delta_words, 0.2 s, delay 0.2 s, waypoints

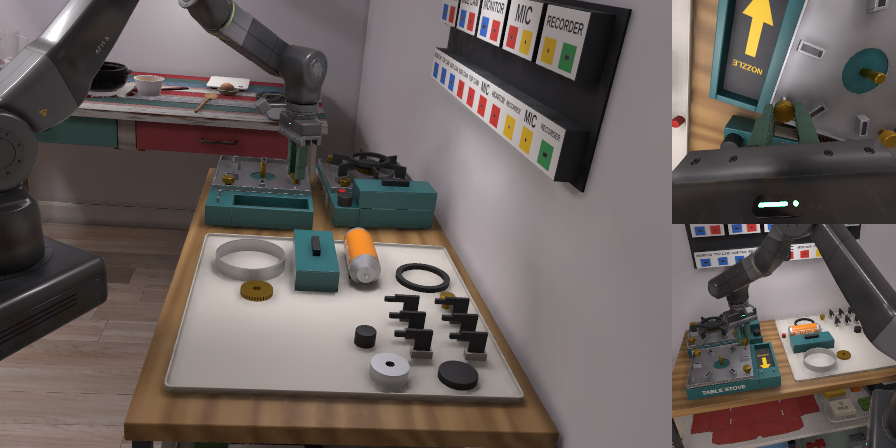R -44 433 1305, 0 100 0, -49 0 87, 24. Base. Camera 532, 4 39 92, 100 -10 0

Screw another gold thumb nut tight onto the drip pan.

R left 2 down 8 tipaway 0 close 24 B500500500
